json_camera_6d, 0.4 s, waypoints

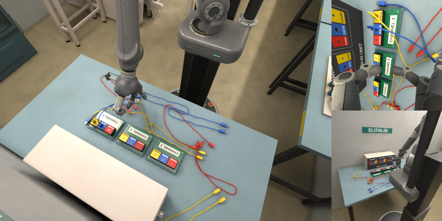R -181 -3 807, -18 77 61, 38 -52 77, 23, tips 0 -24 158, 30 125 157, 0 22 160, -30 125 157. Base. Camera 839, 1 -49 -87
{"arm": {"position": [-0.181, -0.003, 0.807], "rotation": [-0.905, -0.375, 0.201, 0.384, -0.516, 0.765], "gripper": 0.023, "thumb": [0.000, -0.024, 0.158], "index": [0.030, 0.125, 0.157], "middle": [0.000, 0.022, 0.160], "ring": [-0.030, 0.125, 0.157]}, "base": [0.000, 0.000, 0.000]}

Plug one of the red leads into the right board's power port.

{"arm": {"position": [-0.194, -0.033, 0.871], "rotation": [-0.729, -0.570, 0.379, 0.683, -0.579, 0.444], "gripper": 0.022, "thumb": [0.000, -0.024, 0.158], "index": [0.030, 0.126, 0.157], "middle": [0.000, 0.021, 0.160], "ring": [-0.030, 0.125, 0.157]}, "base": [0.000, 0.000, 0.000]}
